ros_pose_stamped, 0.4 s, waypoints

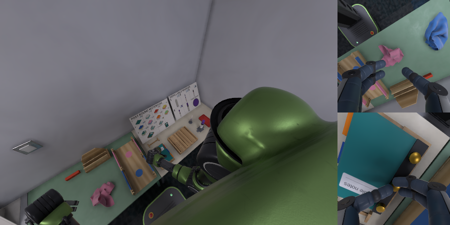R 409 -180 804, 0 0 -100, -57 82 0, 3, tips 0 -10 126, 12 7 129, -12 15 132. L 401 342 1085, 0 0 -100, 57 82 0, 32, tips 0 25 145, 12 -24 147, -12 -24 147. Base. Head -39 50. Camera 91 -48 1815, 50 -40 -77, -62 -78 0
right_pose: {position: {x: 0.4088, y: -0.1804, z: 0.8040}, orientation: {x: -0.300, y: 0.954, z: 0.000, w: 0.002}}
right_gripper: {position: 0.0033}
right_thumb: {thumb_x: 0.0000, thumb_y: -0.0095, thumb_z: 0.1256}
right_index: {index_x: 0.0115, index_y: 0.0068, index_z: 0.1287}
right_middle: {middle_x: -0.0115, middle_y: 0.0150, middle_z: 0.1322}
left_pose: {position: {x: 0.4013, y: 0.3417, z: 1.0846}, orientation: {x: 0.300, y: 0.954, z: 0.001, w: 0.001}}
left_gripper: {position: 0.0315}
left_thumb: {thumb_x: 0.0000, thumb_y: 0.0245, thumb_z: 0.1451}
left_index: {index_x: 0.0115, index_y: -0.0240, index_z: 0.1469}
left_middle: {middle_x: -0.0115, middle_y: -0.0242, middle_z: 0.1468}
base: {forward: 0.0000, left: 0.0000, turn_left: 0.000}
head: {pan: -0.675, tilt: 0.873}

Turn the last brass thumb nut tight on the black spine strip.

right_pose: {position: {x: 0.4102, y: -0.1796, z: 0.8015}, orientation: {x: -0.280, y: 0.960, z: 0.001, w: 0.001}}
right_gripper: {position: 0.0027}
right_thumb: {thumb_x: 0.0000, thumb_y: -0.0100, thumb_z: 0.1257}
right_index: {index_x: 0.0115, index_y: 0.0079, index_z: 0.1287}
right_middle: {middle_x: -0.0115, middle_y: 0.0163, middle_z: 0.1323}
left_pose: {position: {x: 0.4017, y: 0.3415, z: 1.0846}, orientation: {x: 0.300, y: 0.954, z: 0.001, w: 0.001}}
left_gripper: {position: 0.0317}
left_thumb: {thumb_x: 0.0000, thumb_y: 0.0246, thumb_z: 0.1450}
left_index: {index_x: 0.0115, index_y: -0.0238, index_z: 0.1469}
left_middle: {middle_x: -0.0115, middle_y: -0.0241, middle_z: 0.1469}
base: {forward: 0.0001, left: 0.0002, turn_left: 0.000}
